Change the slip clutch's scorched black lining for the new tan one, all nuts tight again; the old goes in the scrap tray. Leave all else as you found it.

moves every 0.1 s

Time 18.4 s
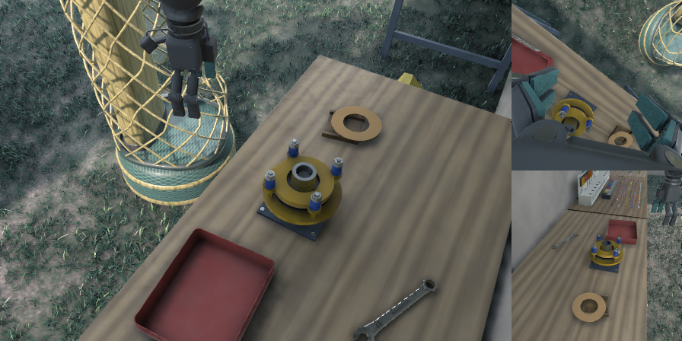C550 R466637412500600500518500598112e490485484

R500499501500500500460
R503500499500502500460
R507501497500505500460
R516502492500511500460
R525504486500517500465e525522507
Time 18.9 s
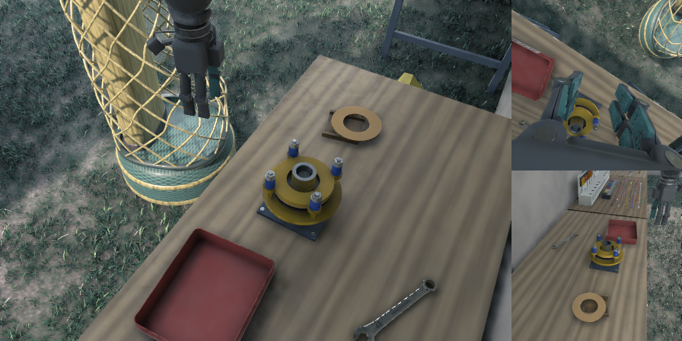C550 R471637410500600500530500595044e494488485

R534505482500523500500e530529509
R540506478500528500500e533535510
R543507477500530500500e533538509
R544507476500530500500e529538507
R543507476500530500500e525537505
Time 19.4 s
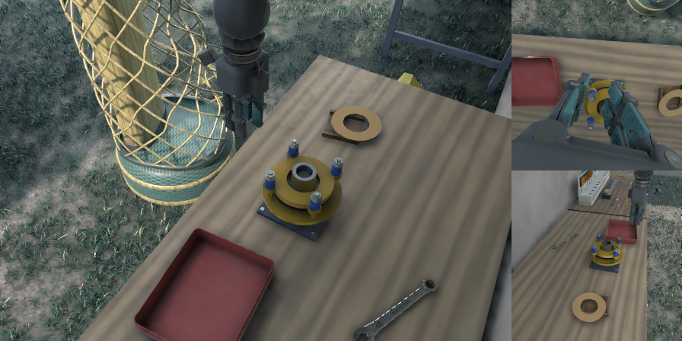C550 R493641397499600501574500568032e511507490

R542507476499530500500e521536503
R538511479499528499500e517534500
R530516484499524499500e514533497
R518517490499518499500e509525495
R508514496500512499500e505515497
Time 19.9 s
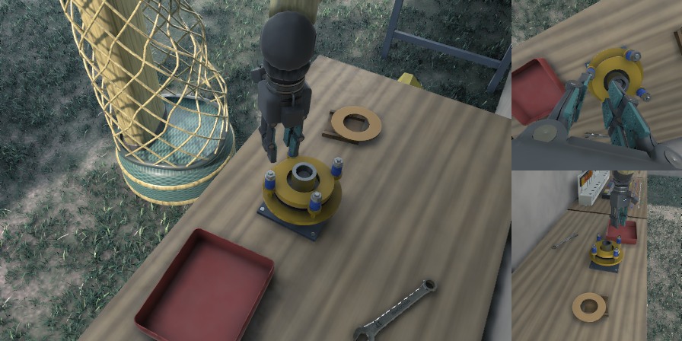C550 R508649388499600500595501531032e520525489

R501509499500507499500e501506497
hold
hold
hold
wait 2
R499499501
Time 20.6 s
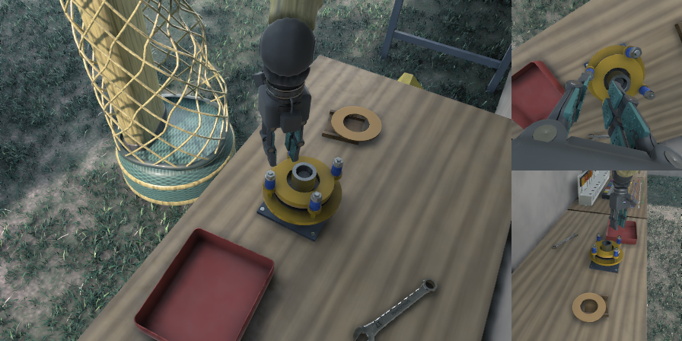C550 R508650388500600500596500527032e520527488

hold
hold
R500499501500499500497
R497503500500497500500
R494509500500494500500
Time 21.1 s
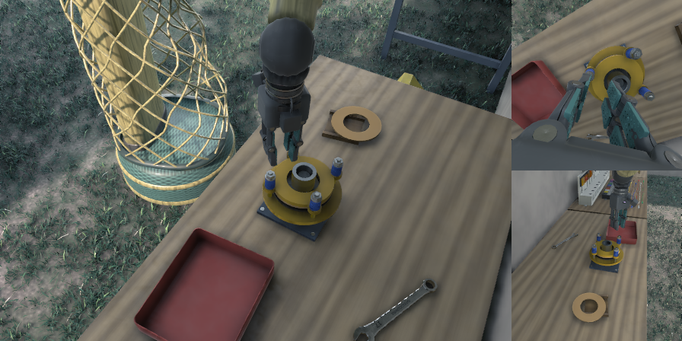C550 R508650388500600500596500528029e520527488

R491518499500490500500
R490526499499487500500
R492529500500487500500
R496526500500490500500e497509487
R499517500
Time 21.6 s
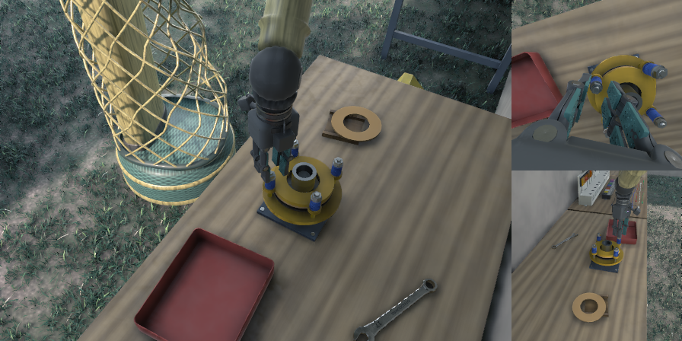C550 R504664388500600500588500548029e519532481

R500509501
R501504502
hold
hold
R499499500500499500471
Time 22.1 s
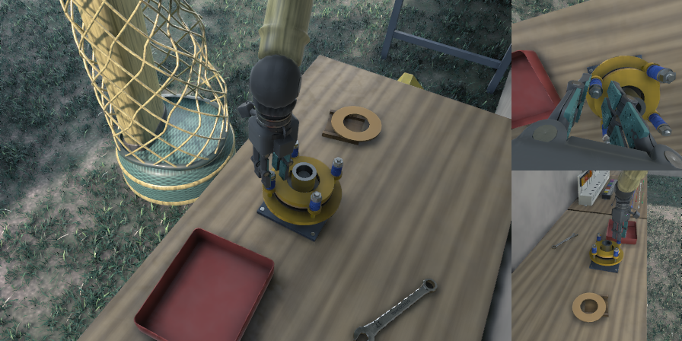C550 R504667388500600500588500548029e519534480

hold
hold
hold
hold
hold
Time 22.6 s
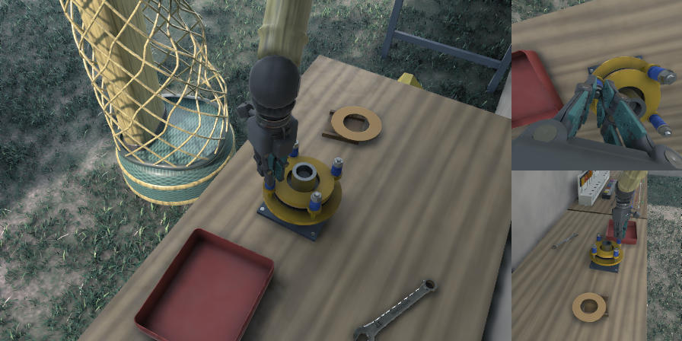C550 R504666388500600500587500549013e519533480

R500499501499494500500
R500499501499486500500
R500499501500475499500
R500499501500466499500e489486489
R500499501500457500500e485482485
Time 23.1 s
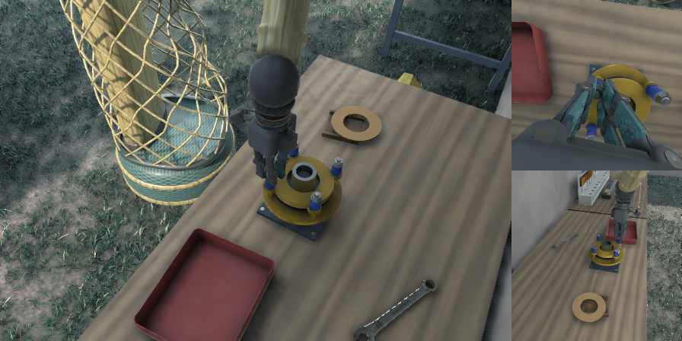C550 R504667388500600499561501579013e516530478

R500499501500449500500
R500499501501445499500e480479480
R500499501501443499500e477478478
R500499501501442499500e474477477
R500499501500441499500e471478476
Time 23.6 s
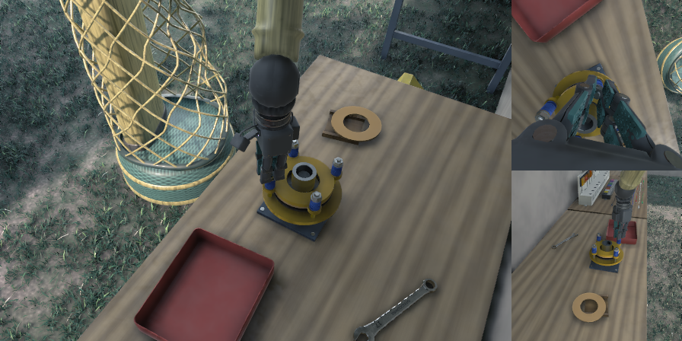C550 R504667388500600500462500593013e506520469

R500499501500440499500e469479474
R500499501501440499500e468481474
R501499501501440499500e466483473
R501499501501440499500
R501498501501440499500e466488474
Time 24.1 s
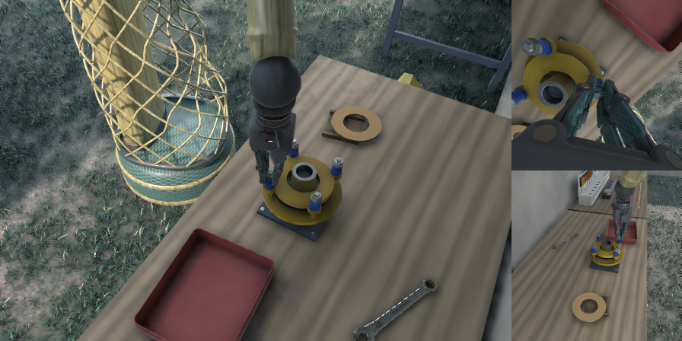C550 R504667388499600500400499507013e490511457

R501498501500441499500
R501498501500443499500
R501498501501446499500
R501498501501448499500
R501498501501448499500
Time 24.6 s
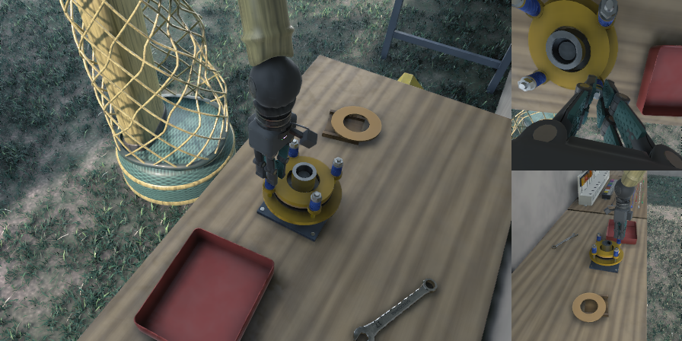C550 R503667388499600500442500418013e479508448

R501498501500448499500
R501498501500448499500
R501498501500449499500
R501498501500449499500
R501498501500448500500
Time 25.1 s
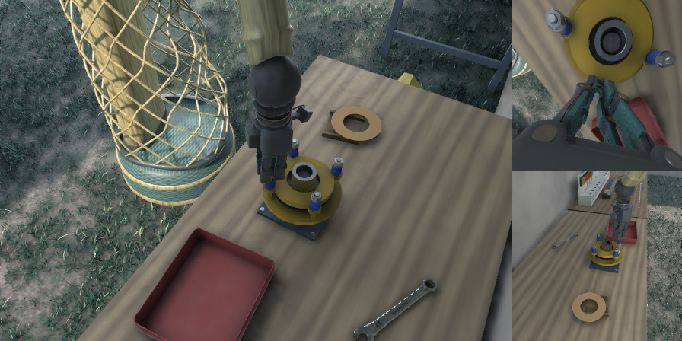C550 R503666388500600500525500403013e478508448

R501498501500448500500
R501498501500448500500
R501498501500458500500
R501499501500478499500
hold
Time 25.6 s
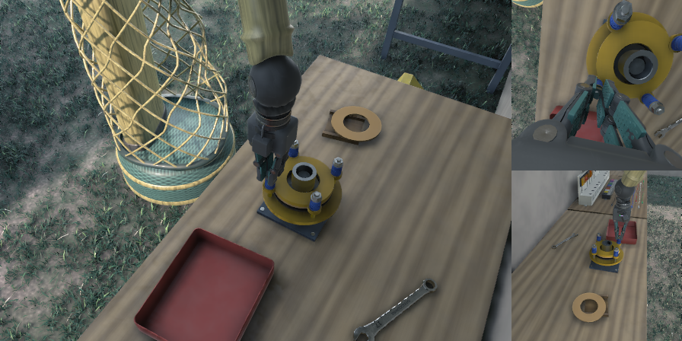C550 R503666388500600499586500449013e478508448

hold
R500499501500500500500
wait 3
R500499501500501500512
hold
hold
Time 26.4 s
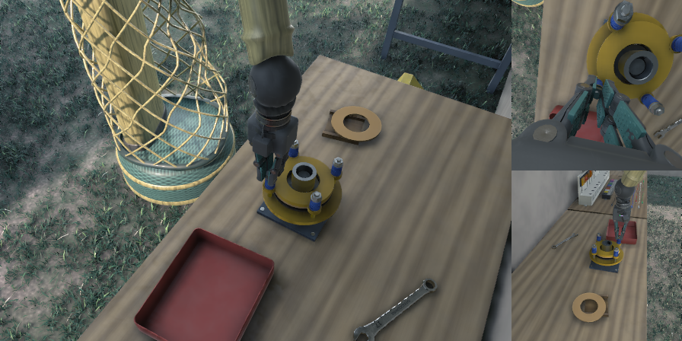C550 R503666388499600500586500449013e479508448

hold
hold
hold
hold
R500499501500517500500
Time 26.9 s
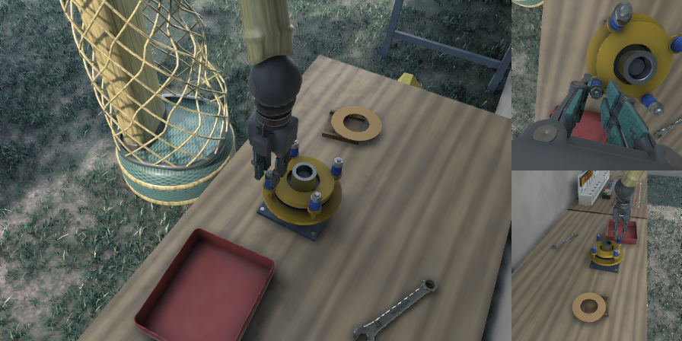C550 R504666388499600500586500449025e479508448

R500499501500541500500
R500499501500555500500
R500499501500558500500
R499499501500558500500e530512522
R499500500500559500500
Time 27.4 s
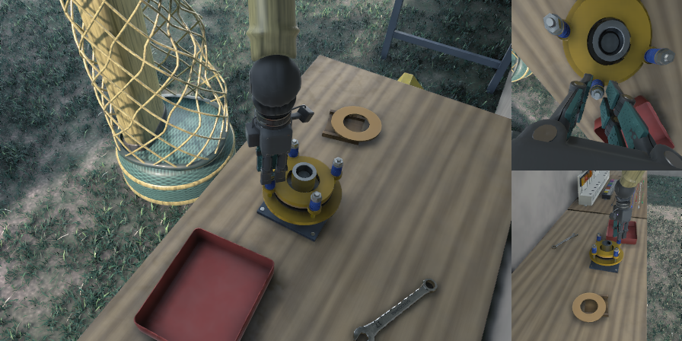C550 R504666388500600500510500400025e493512459

R500500500500559501500e529516523
R501500501500558501500
R500499501500558500500
R499499501500558500500e525521521
R499499500500558501500e522520520
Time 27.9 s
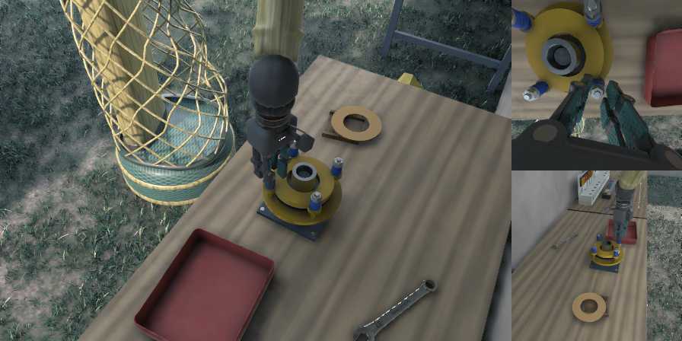C550 R504666388500600501416501446025e508522471

R500500500500557501500
R500500501499555500500
R500500501499555500500e516518516
R499499501500555500500
R499499501500554500500
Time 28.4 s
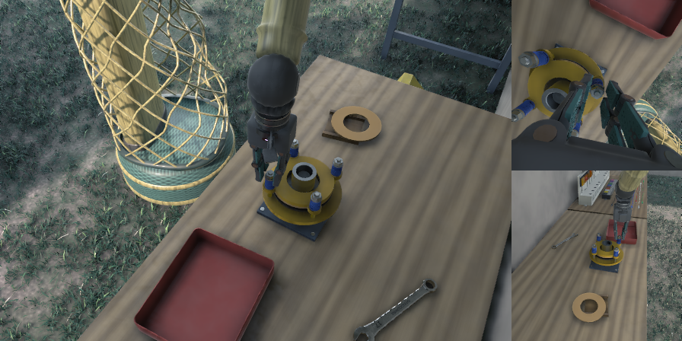C550 R504666388501600500411501545025e518532480

R499500500500554501500e512518513
R501500501500553501500
R500500500500553500500
R499500500500553500500
R499500501500554500500e506512507
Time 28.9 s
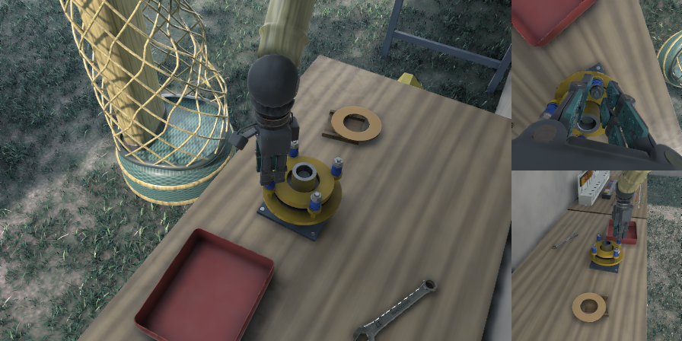C550 R504666388500600500489500599025e524542486

R500499501500553500500
R500499501500553500500
R500500500500553501500
R500499500500552501500
R500500500500541500475
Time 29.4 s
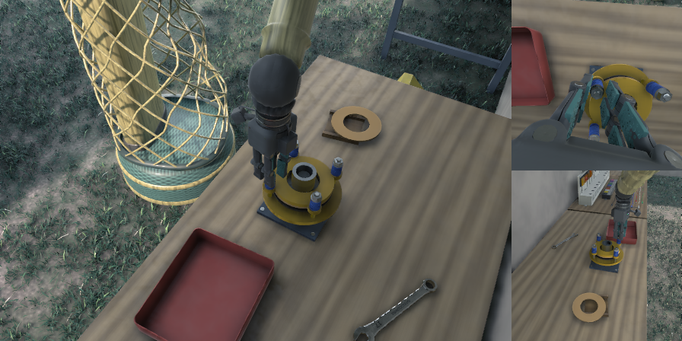C550 R504666388499600500577501564025e527549490

R500499501500521499500
R499499501500506500500
hold
R499499501500490500500
R499499501500470500500e497491496
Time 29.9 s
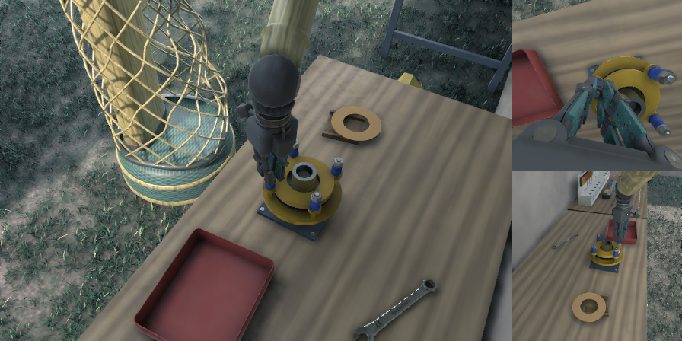C550 R504666388500600500587500550013e527550490

R499499501500455500500
R499499501500448500500
R499499501500447500500
R499499501500447499500e493485491
R499499501500446499500
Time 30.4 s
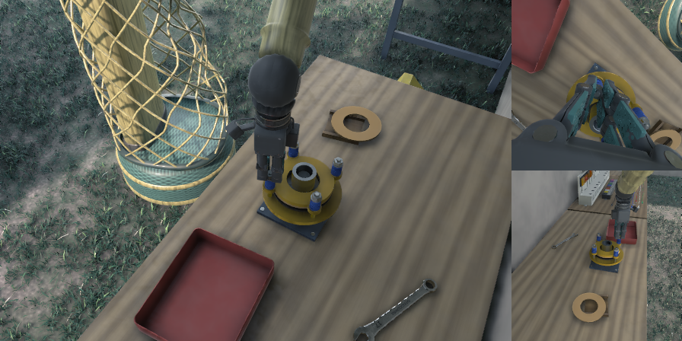C550 R504666388500600500510500600013e525543487

R499499501500446500500e491483490
R500499501500447500500
R500499501500447499500
R500499501500447499500
R499499501500446500500e488481487
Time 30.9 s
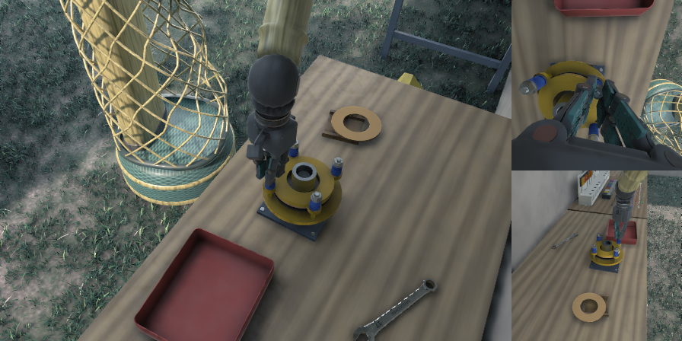C550 R504666388500600500428500570013e520535482

R499499501500445500500
R500499501501445499500
R500499501501445499500e482480482
R500499501500444500500
R500499501500443499500e478478480
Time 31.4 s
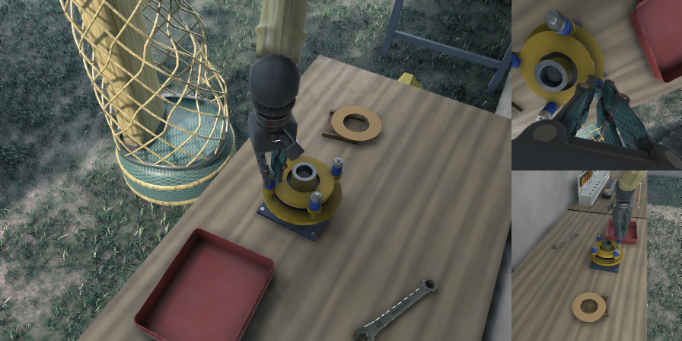C550 R504666388500600500406500465013e512525474

R500499501501442499500
R500499501501441499500e473478476
R500498501501441499500
R500498501501441499500e469480475
R500498501501442499500
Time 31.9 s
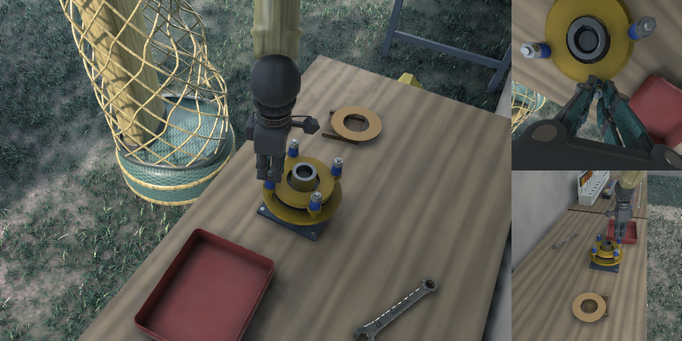C550 R504666388499600500477500403013e498514463

R500498501501442499500e467484474
R500498501501441499500
R500498501501441499500e466488475
R500498501500447499500
R500498501500468500500
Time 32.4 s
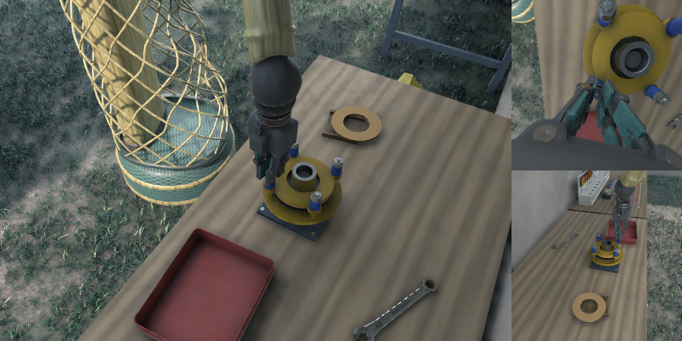C550 R503666388499600500581500441013e482508451

hold
hold
R500498501500500500512
hold
hold
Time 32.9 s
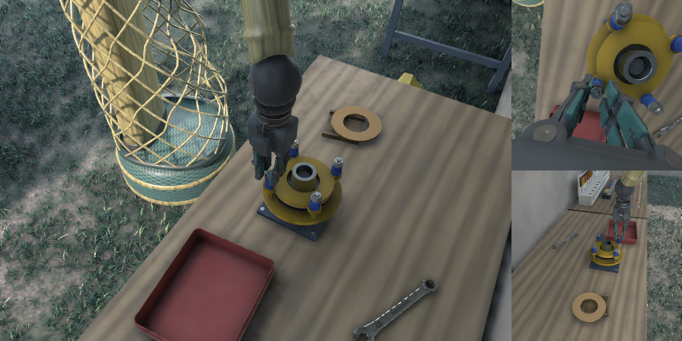C550 R504666388499600500586500449025e481508450

hold
R500500501500501500500
R500500501500516500500e504502503
R500499501500539500500
R500499501500554500500
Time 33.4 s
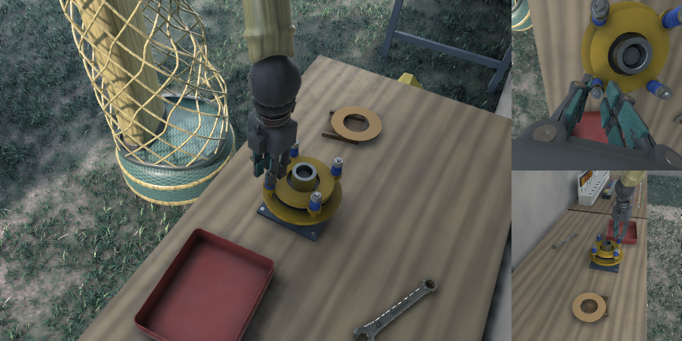C550 R503666388500600500561500421025e484509452

R501499501500558500500
R500500501500558500500e530513522
R499500501500558500500
R499500501500558500500e529516523
R500499501500558501500
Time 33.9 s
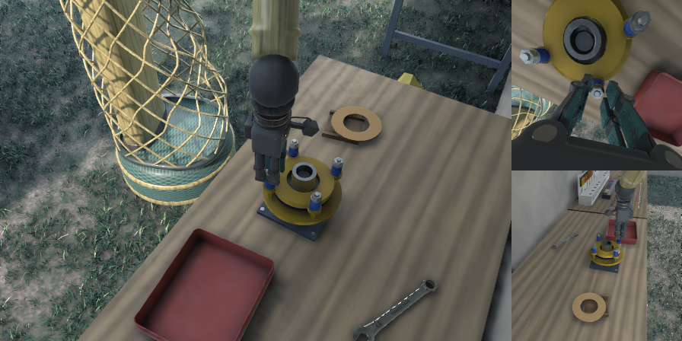C550 R503666388500600500468501405025e501516465

R500499501500558501500e526520522
R500500500500558500500
R499500500500558500500e521520519
R499500500500557501500
R500499501500556501500e518520517
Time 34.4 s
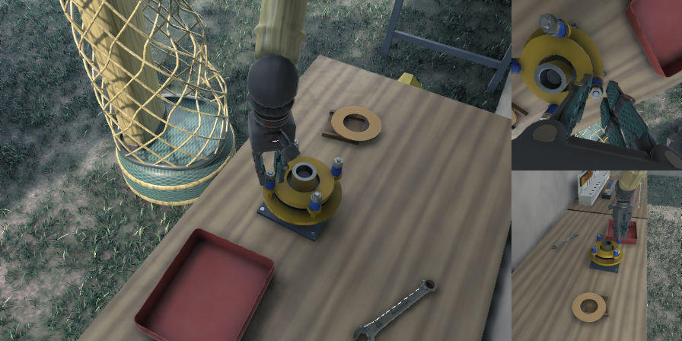C550 R504666388500600501400500493025e514527476

R501499501499556500500
R499499500499555500500
R499500501500554501500e512518512
R500500501500553501500
R500500500500553500500
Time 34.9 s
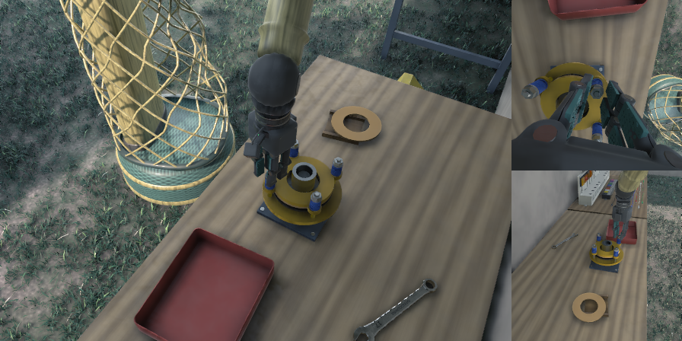C550 R504666388500600500434500575025e521537483

R499500501500553500500
R500499500500554500500
R500500501500553500500e506513507
R500499500500553500500
R499500501500553501500
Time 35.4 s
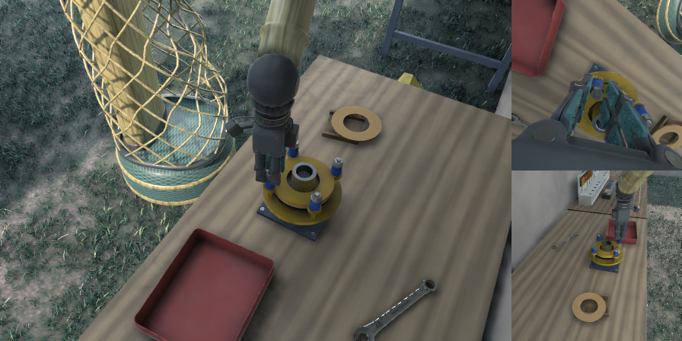C550 R504666388500600500526500596025e525545488

R500499501500553501500
R500499501500552500500e504509505
R500500500500543500475
R499500500500523500500
R500500500500507500500
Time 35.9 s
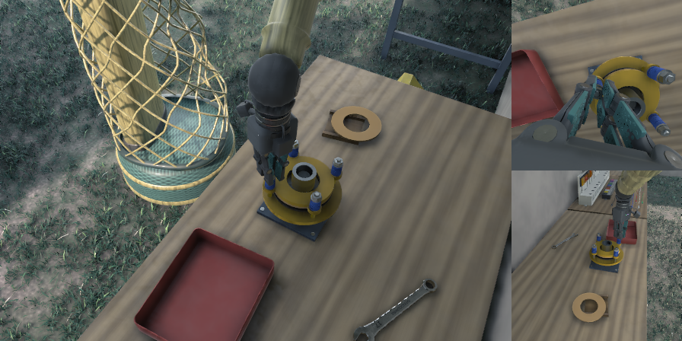C550 R504666388500600500587500549013e527550491

hold
R500499501500492500500
R500499501500472500500
R499499501500456500500
R499499501500449499500e494486492
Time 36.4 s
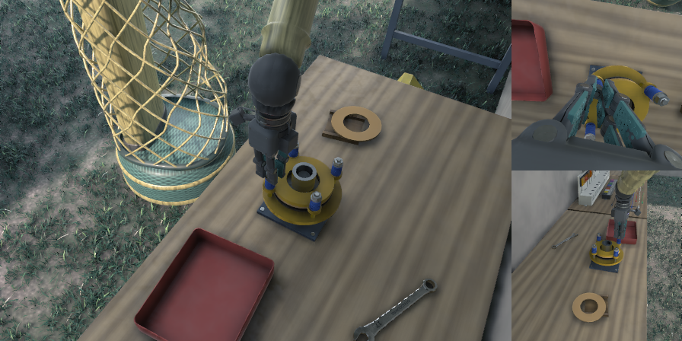C550 R504666388500600500557500582013e527548490

R499499501500447499500
R499499501500447500500
R500499501500447500500
R500499501500447499500e492484490
R500499501500446499500
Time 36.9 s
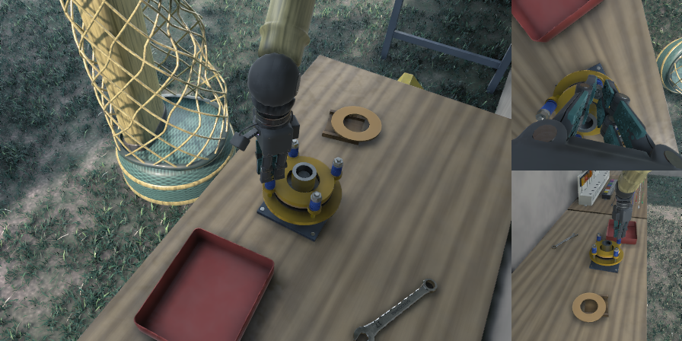C550 R504666388500600500463500593013e524541486

R499499501500446500500e490483488
R500499501500447500500
R500499501500447499500
R500499501501446499500e487481486
R500499501501445500500
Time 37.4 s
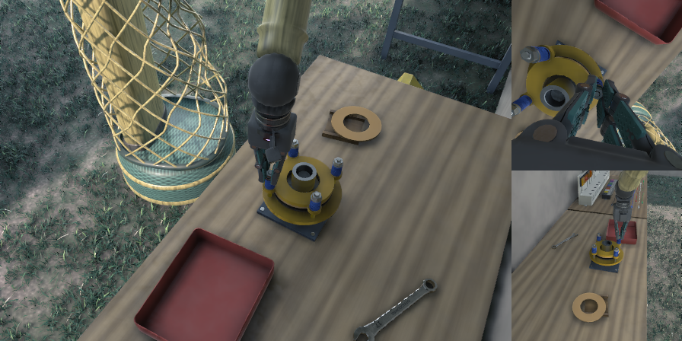C550 R504666388500600500402500519013e518532480

R500499501500444499500e483479483
R500499501500443499500
R499499501501443499500e479478480
R500499501501442499500e476477478
R500499501501442500500e474478477
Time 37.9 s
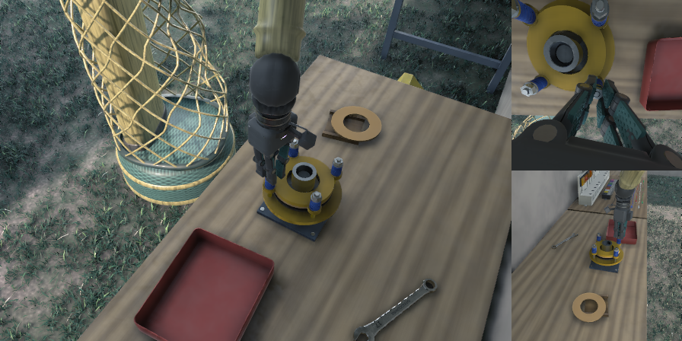C550 R504666388500600500428500431013e508521471

R500499501501442499500
R500499501501441499500
R500499501501441499500
R500499501501441499500e468483475
R500499501501442499500
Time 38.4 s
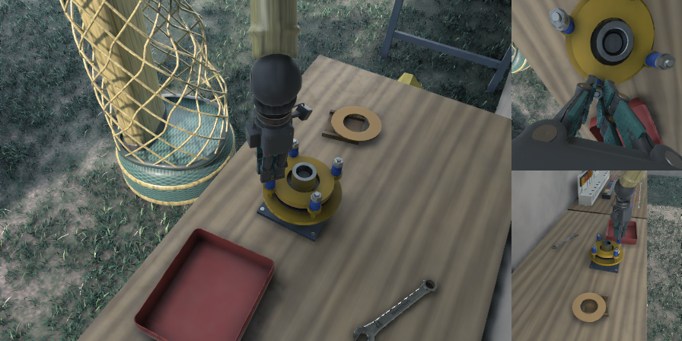C550 R504666388499600500539500408013e494512459

R500499501501442499500e466487475
R500499501501446499500
R500499501500466499500
R500499501500487500500
hold
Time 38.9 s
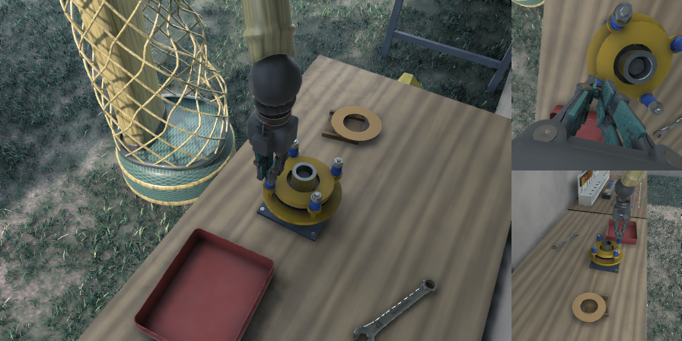C550 R504666388499600500586500449013e483508451

hold
R500499501500501500512
hold
hold
hold
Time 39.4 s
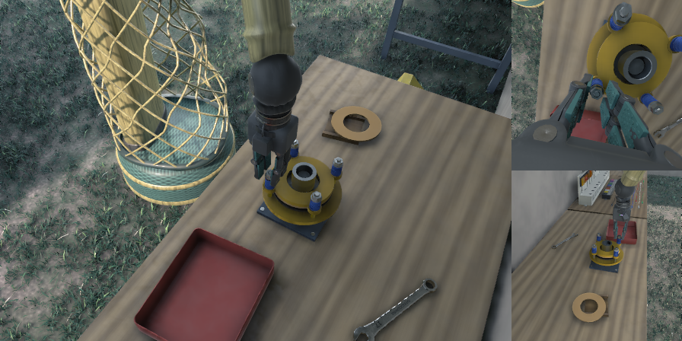C550 R504666388499600500586500449025e482508451

R500499501500504500500
R500499501500524500500
R500499501500546500500e521506515
R500499501500557500500
R500500501500558500500
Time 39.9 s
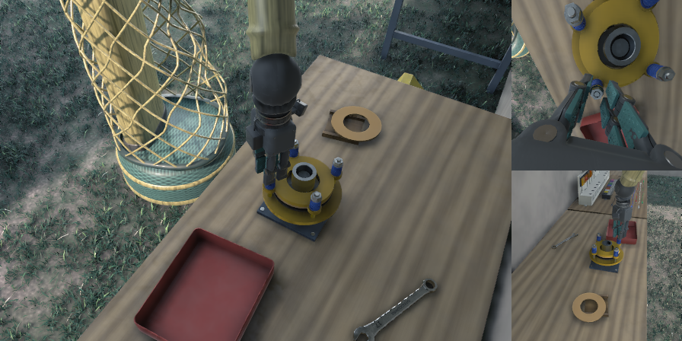C550 R504665388500600500545500411025e490510457

R499500500500558500500
R500500500500558500500e529517523
R500499501500558501500e527518522
R500499501500559501500
R500499501500559500500
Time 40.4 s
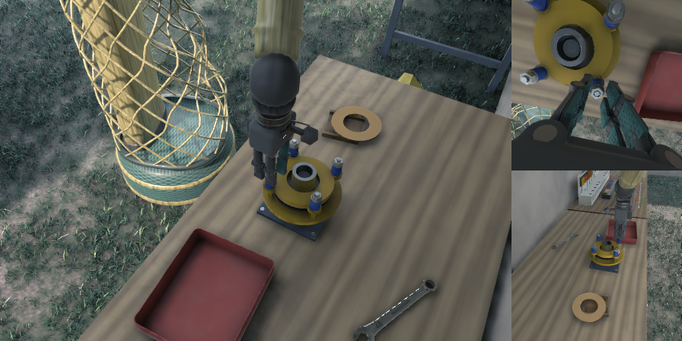C550 R504665388500600501433500426025e506520469

R499500501500558500500e522520520
R499500500500557501500
R499500500500556501500e518520517
R500500501499555501500
R500499500499556500500e514519514
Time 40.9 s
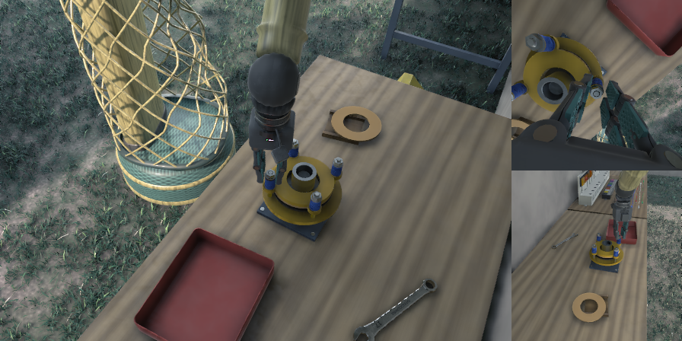C550 R504666388500600500402500522025e517531479

R500500501500555500500
R499500501500554500500e510516510
R500500500500553501500
R500499500500553500500
R500499501500553500500
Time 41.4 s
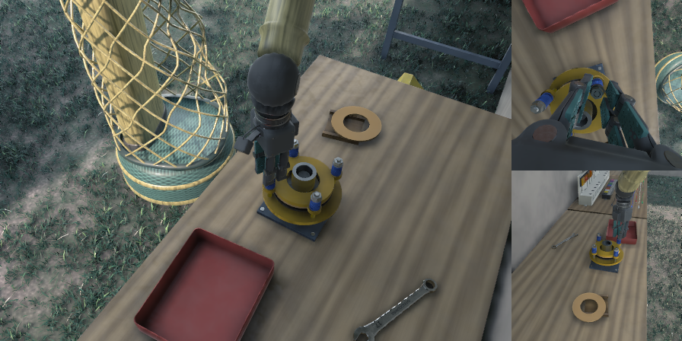C550 R504665388501600500466500594025e523540485

R499500501500553500500e506513507
R499500500500553501500
R500500500500553501500
R501499501500553500500
R500499501500553500500e504509506
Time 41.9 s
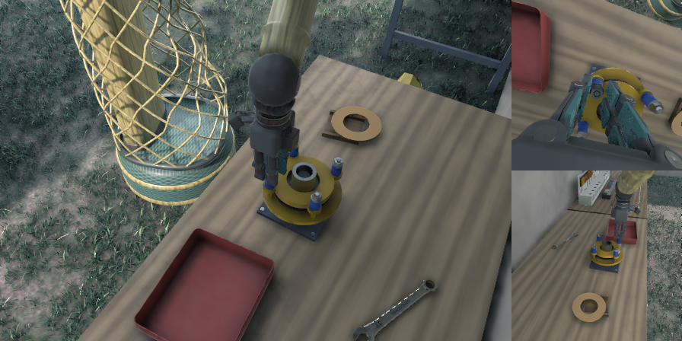C550 R504666388500600500560500580025e527548490

R499499501500551500475
R499499500500536500500
R500500500500516500500
hold
R500500501500499500500
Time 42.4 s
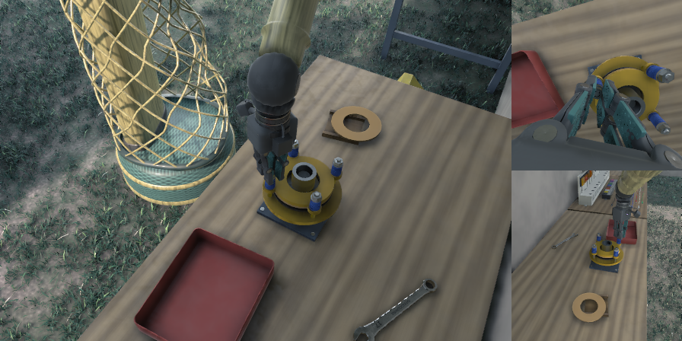C550 R504665388500600500588500548013e528551491

R500500501500484500500
R500500501500464500500
R500500501500452500500e496490494
R499500501500448500500
R499500501500447500500
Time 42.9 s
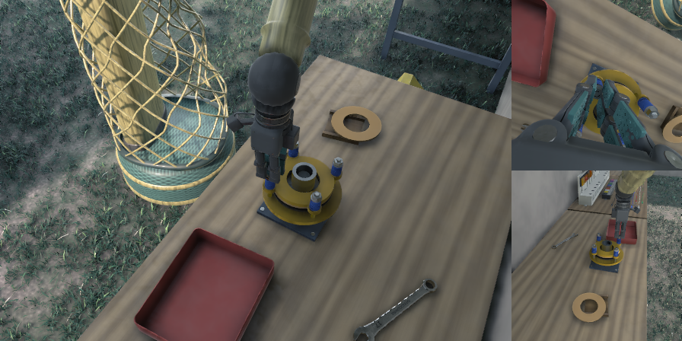C550 R504665388500600500532500595013e526547489

R499500501500447500500
R500500501500447499500e492484490
R500500501500447499500
R500500501500446499500
R500500501500447499500e491484489
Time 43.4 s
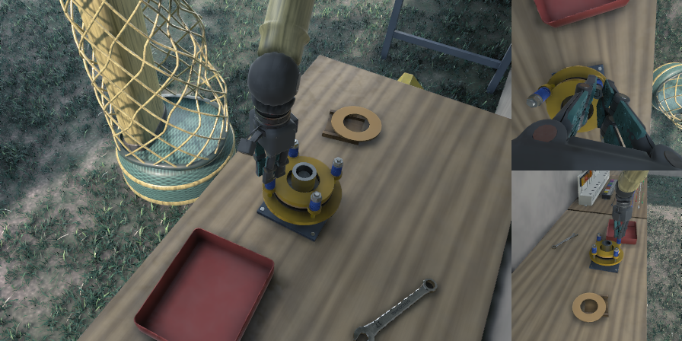C550 R504665388500600500439500579013e523540485

R500500501500447500500
R500500501500446500500e488482486
R500500501501446499500
R499500501501446499500
R499500501501446499500e484480484
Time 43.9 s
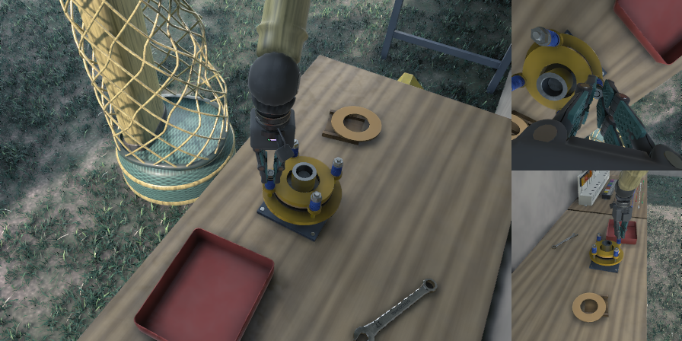C550 R504665388500600500400500501013e517530479

R500500501500444500500
R500500501500442500500e479478480
R500500501501442499500
R499499501501442499500
R499499501501441499500
